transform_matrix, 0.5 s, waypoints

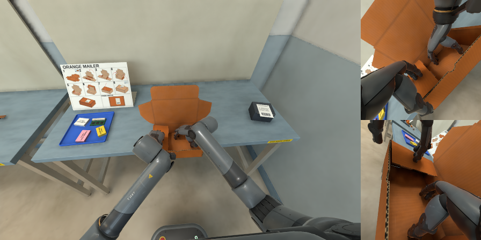R 545 -56 867, 2 1 -100, 64 77 2, 85, tips 16 -6 123, 28 96 125, 6 95 124, -17 97 121. L 474 76 939, 10 13 -99, -98 17 -8, 76, tips 17 -1 123, 28 -93 125, 6 -95 124, -17 -93 121. Base. Camera 124 -5 1495, 68 -5 -73, -7 -100 0
right matrix: -0.767 0.642 0.017 0.545 0.642 0.767 0.009 -0.056 -0.007 0.018 -1.000 0.867; gripper: 0.085; thumb: 0.016 -0.006 0.123; index: 0.028 0.096 0.125; middle: 0.006 0.095 0.124; ring: -0.017 0.097 0.121
left matrix: -0.159 -0.982 0.099 0.474 -0.977 0.171 0.127 0.076 -0.142 -0.077 -0.987 0.939; gripper: 0.076; thumb: 0.017 -0.001 0.123; index: 0.028 -0.093 0.125; middle: 0.006 -0.095 0.124; ring: -0.017 -0.093 0.121
base: 0.000 0.000 0.000

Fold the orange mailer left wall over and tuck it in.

right matrix: -0.768 0.641 0.003 0.543 0.641 0.768 0.011 -0.059 0.005 0.010 -1.000 0.850; gripper: 0.082; thumb: 0.017 -0.002 0.123; middle: 0.006 0.096 0.125; ring: -0.017 0.096 0.121
left matrix: -0.430 -0.895 -0.120 0.483 -0.899 0.412 0.147 0.082 -0.082 0.171 -0.982 0.947; gripper: 0.074; middle: 0.006 -0.090 0.125
